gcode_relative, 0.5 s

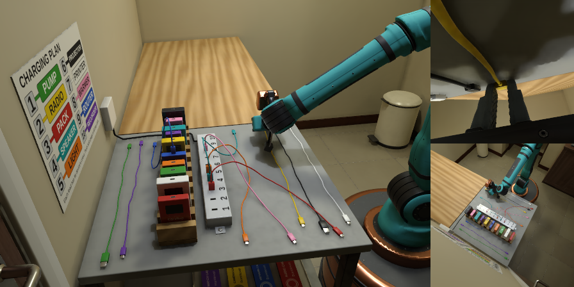R 521 -246 815, -2 -81 -59, 100 -2 0, 15. Base. Camera 774 773 1399, -6 -85 -53, -99 10 -4

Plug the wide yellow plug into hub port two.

G91 G1 X6.4 Y10.7 Z32.2 A0.7 B4.1 C3.0 S0.0
